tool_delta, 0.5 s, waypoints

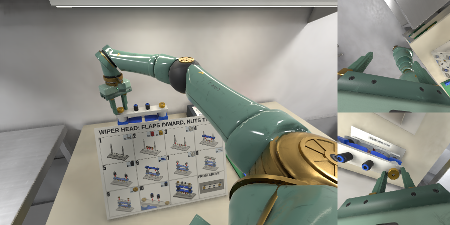R -206 361 530, 0 100 -1, -67 -1 -74, 38. L -484 166 -67, 0 100 0, 66 0 75, 110. Base. Head -49 35. Camera 567, 0 58 81, 100 0 0

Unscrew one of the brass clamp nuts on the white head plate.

R500500500500500499462 L500500500500500500500 B500500501 E501500
